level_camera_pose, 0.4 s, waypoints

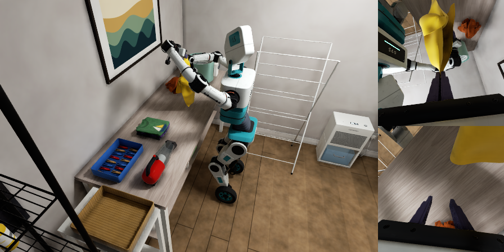R 3 979 1782, 1 100 0, -95 1 -32, 52. L -27 602 1538, 40 53 75, -88 0 48, 3. Base. Camera 1111, 0 62 78, 100 0 0
R501745695501600500405501468052 L493651635540553575412500548003 B500500500

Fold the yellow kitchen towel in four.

L492640630540553575412500548001
